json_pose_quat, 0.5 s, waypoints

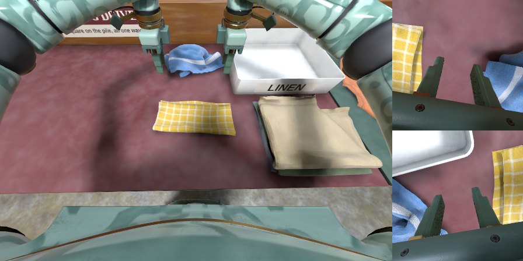R 611 -103 111, 1 0 -100, -100 1 -1, 40. L 616 123 108, 0 1 -100, 100 -2 0, 40. Base. Head 0 62. Camera 199 0 405, 47 0 -88, 0 -100 0
{"right": {"position": [0.611, -0.103, 0.111], "rotation": [0.003, -0.704, 0.710, -0.002], "gripper": 0.040}, "left": {"position": [0.616, 0.123, 0.108], "rotation": [0.003, -0.714, -0.701, -0.003], "gripper": 0.040}, "base": [0.000, 0.000, 0.000], "head": [0.001, 1.083]}

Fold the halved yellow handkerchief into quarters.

{"right": {"position": [0.516, -0.107, 0.106], "rotation": [0.048, -0.473, 0.880, -0.001]}, "left": {"position": [0.578, 0.044, 0.106], "rotation": [0.009, -0.881, -0.471, 0.041], "gripper": 0.041}}
